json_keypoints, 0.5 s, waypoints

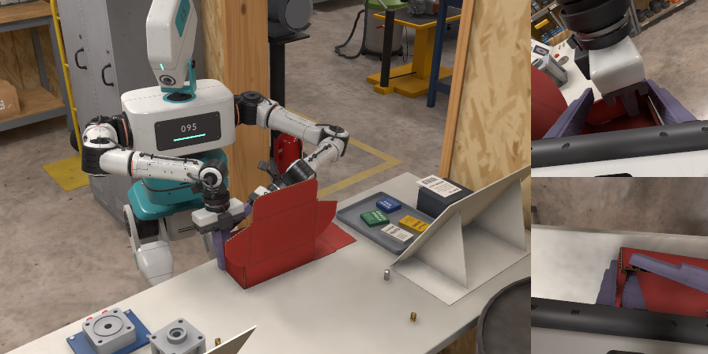R 548 -40 836, 12 2 -99, -17 99 0, 9. L 548 -28 911, 15 -87 -48, -97 -2 -26, 93. Base. Camera 1782 -432 1812, -81 34 -49, 39 92 -2
{"right": {"points": [534.0, -42.6, 955.0, 550.8, -54.1, 835.8, 545.9, -25.8, 835.9]}, "left": {"points": [530.5, 76.5, 967.8, 493.8, -28.9, 896.2, 602.9, -26.1, 925.2]}, "base": [0.0, 0.0, 0.000]}

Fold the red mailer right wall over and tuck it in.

{"right": {"points": [534.2, -42.7, 933.2, 549.7, -54.2, 813.9, 544.7, -26.7, 813.9]}, "left": {"points": [532.7, 79.3, 947.8, 496.2, -26.2, 876.3, 605.1, -23.2, 905.1]}, "base": [-0.1, 0.0, 0.000]}
